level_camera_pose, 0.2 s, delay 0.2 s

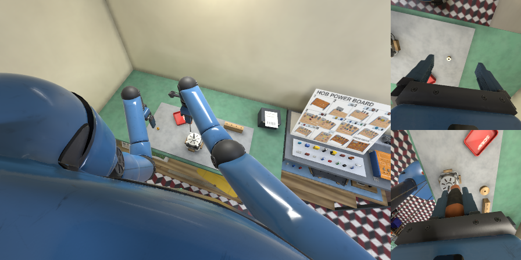R -29 684 460, 0 100 0, 31 0 95, 30. L -276 748 473, 0 100 0, -94 0 33, 94. Base. Head 25 60. Camera 912, 0 87 49, 100 0 0
R493671365500600500531500595030 L431687368500600500406500533094 B500500500 E500500

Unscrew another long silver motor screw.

R493673365500600500540500592024 E499500
